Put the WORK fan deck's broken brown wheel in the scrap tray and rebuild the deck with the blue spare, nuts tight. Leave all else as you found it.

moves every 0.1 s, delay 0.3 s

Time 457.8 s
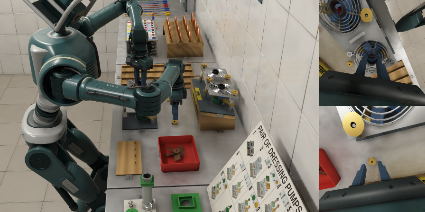C531 R516728610500600500495500600034e491670540 L479713653500600500426500567027e464644726

R499516501 L500507500
R500518500 L500507500
R500515500 L500505500
R500510500
R500505500
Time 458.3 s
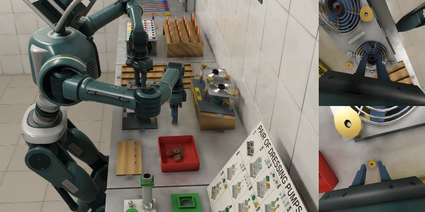C531 R516733610500600500495500600034e491672540 L479716653500600500426500567027e464645726

hold
hold
hold
R500500500500500500466 L500501500500500500515
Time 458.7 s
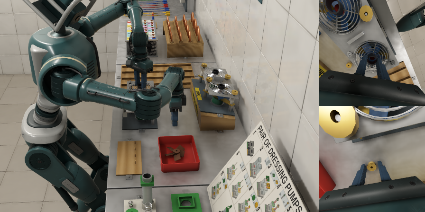C531 R516736610500600500495500600034e491674540 L479716653500600500426500567027e464645726

hold
hold
hold
hold
hold
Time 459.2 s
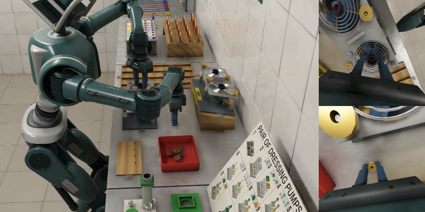C531 R516736610500600500495500600023e491674540 L479716653500600500426500567042e464645726

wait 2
R500490500500498500500 L500491500e497492500
R500479500500495500500 L500480500
R501465500500489500500 L500468501
R500455501499483501500e500475501 L500461504e494492502
R494449506499477501500 L499464517e481488515
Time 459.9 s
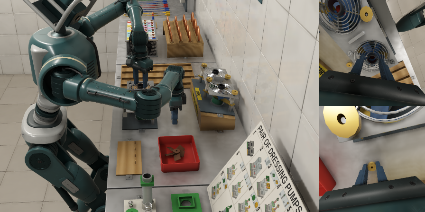C531 R516731610500600500491500600023e491671540 L479712653500600500426500567042e463642726

R487450515500473500500 L498473532e471491526
R476465528500473500500 L497485546500500501500e466505536
R468481539499473500500 L497495555500500501500e461515541
R463494544499474500500 L497501559e457520540
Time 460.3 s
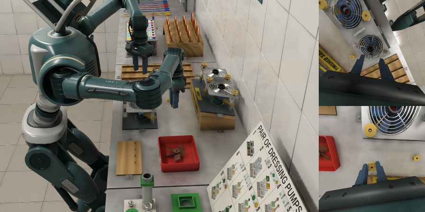C531 R512708615501600501454500589023e491661542 L478696663501600500426501567042e455638732

R461499545500476501500 L496501559e455521535
R460500545500477501500 L497501559e455522529
R461500545500477500500 L497501559e456523523
R461500545500477500500 L497501558e459522518
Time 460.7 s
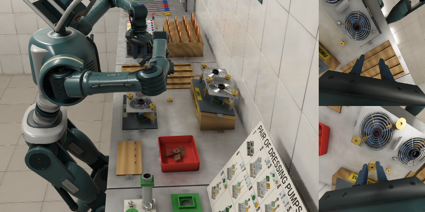C531 R497705631500600500427500568023e495658558 L477696686500600499426501567042e436646749

R461500545500477501500 L497500554
R463500543501478501500 L498500542
R467502538501480500500 L499501530
R476505528500483500500 L500501519
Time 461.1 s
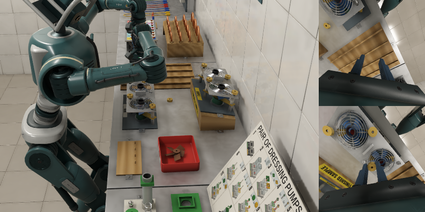C531 R477705654500600499406500534023e494657579 L475696713500600499426501567042e418656757

R484509519500486500500 L501500511
R492510510501491500500 L501500505
R497508503501496500500 L500500502
R499505500500498500500
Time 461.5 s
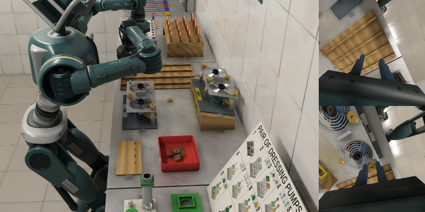C531 R468708664500600500401500512023e491658594 L475696720500600500426501567042e412659759

hold
R501501500
hold
hold
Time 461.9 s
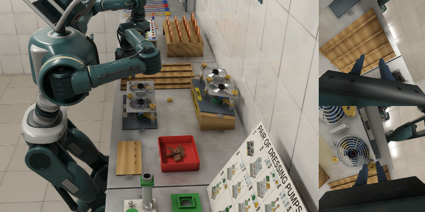C531 R467710665500600500400500508023e491659595 L475696721500600500426500567042e412659759

hold
R500502499
R500504498
R500505498
R500506499
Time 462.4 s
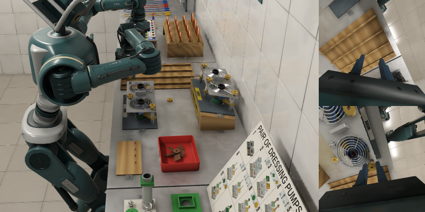C531 R467711665500600500400500508023e491659595 L475696721500600500426500567042e412659759

R499505500
R500503500
hold
R500501500
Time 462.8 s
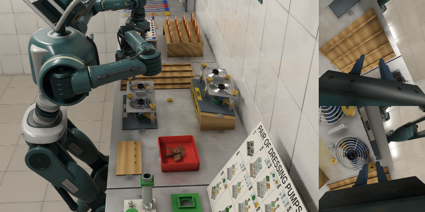C531 R467713665500600500400500508023e491660594 L475696721500600500426500567042e412659759

hold
hold
R500501500
R500503500
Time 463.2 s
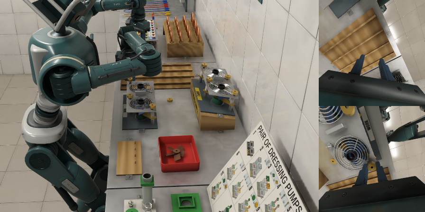C531 R467713665500600500400500508023e491661594 L475696721500600500426500567042e412659759

R500503500500505500500
R500502500500514500500
R500502500500533500500
R500502500501550500500
R501502500501558499500
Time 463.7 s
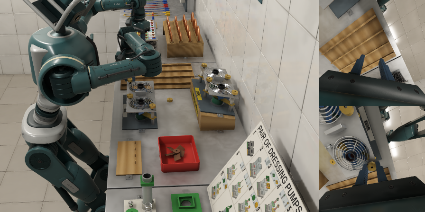C531 R467714665500600500401500514023e491661594 L475696720500600500426500567042e412659759

R501502500501560499500
R501502500501560499500e499493500
R501502500501560499500
R501502499501560499500
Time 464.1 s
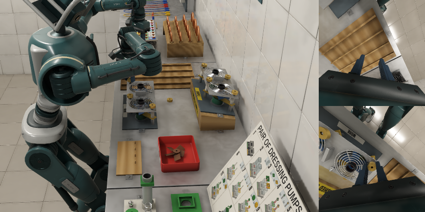C531 R467714665499600500436500577023e491660594 L475696721500600500426500567042e412659759

R502502499501560499500
R502502499500560499500
R502502498500560498500
R502502498500560498500
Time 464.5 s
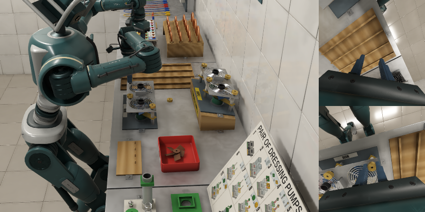C531 R467714665499600500520500598023e491657594 L475696721500600500426500567042e412659759

R501502498500560498500
R501502498500560498500
R501502497500560498500e498488499
R501502497500560499500
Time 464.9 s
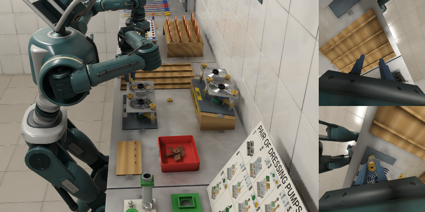C531 R467714665499600500589501546023e490654594 L475696721500600500426500567042e412659759

R501502497500561499500
R501502497500560498500
R500502497500560498500
R500503497500560499500
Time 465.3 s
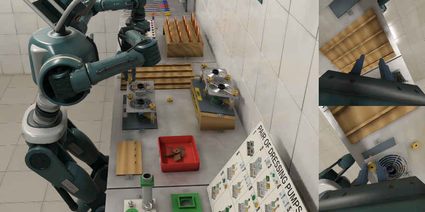C531 R467714665499600501591501459023e489650594 L475696721500600500426500567042e412659759

R500503497500560499500
R500503497499559499500e494486503
R500503497500560499500
R500503498500560499500
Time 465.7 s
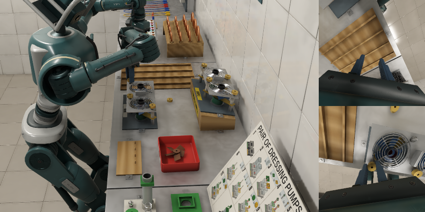C531 R467714665500600501525501403023e488645594 L475696721500600500426500567042e412659759

R500503498500556499500
R501503498500535499500
R501503498499513500500
hold
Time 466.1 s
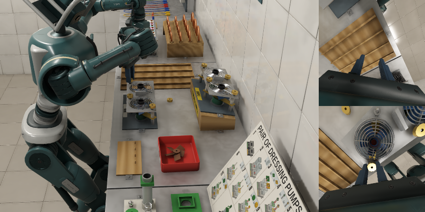C531 R467714665500600501441500419023e485639595 L475696721500600500426500567042e412659759

hold
R501503498499497500510
R501503498499489500509
R500501500500470500500
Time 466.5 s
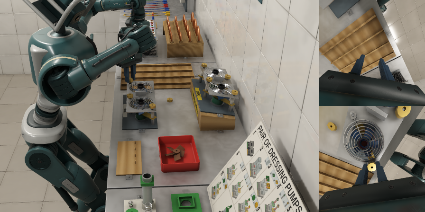C531 R467714665500600501426500433023e485639595 L475696721500600500426500567042e412659759

R499499501500451500500
R500499500499443501500
R500500500499441501500
R500500501499441501500
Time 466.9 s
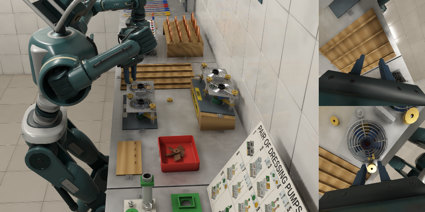C531 R467715665500600500451500413032e486641595 L475696721500600500426500567042e412659759

R500500500499441500500
R499500500499441501500
R500499500500441501500
R500499501500441501500
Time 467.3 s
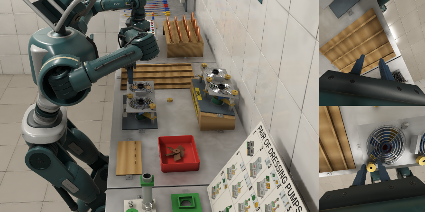C531 R467714665500600500536500407032e488647594 L475696721500600500426500567042e412659759

R500500501499441501500
R499500501499441500500
R500500500499441500500
R500500500499441501500
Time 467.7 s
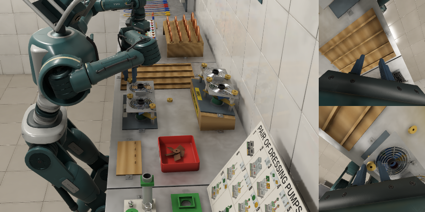C531 R467714665500600500596500470032e490651594 L475696721500600500426500567042e412659759

R500500500499441501500
R500500500499441501500
R500500500499441501500
R500500501499441501500
